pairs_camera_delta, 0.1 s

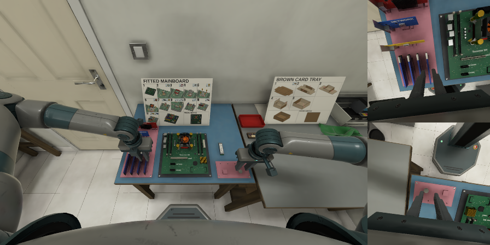R 285 222 656, 0 61 79, -100 1 0, 35. L -200 180 675, 0 62 79, 100 -1 0, 22. Base. Head 0 52. Camera 721, 0 -61 -79

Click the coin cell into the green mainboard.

R: position x=+10 y=+4 z=+1 rotation rx=+0.0 ry=+0.3 rz=-0.1 | L: position x=+0 y=+0 z=+0 | base forward=+0 left=+0 turn_left=+0.0
